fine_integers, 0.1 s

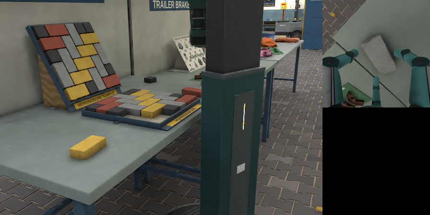R 353 -394 51, 0 0 -100, 70 72 0, 97, tips 0 -57 153, 49 28 153, -49 29 152. Base. Camera -874 904 414, 77 -57 -29, -60 -80 -2
35285,-39370,5139,11810,29089,27,9712,0,-5683,15259,4911,2836,15250,-4939,2852,15247,0,0,0

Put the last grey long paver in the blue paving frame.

35557,-39219,3127,11937,29038,29,8550,0,-4783,15258,4211,2436,15250,-4239,2452,15247,-2,0,-2
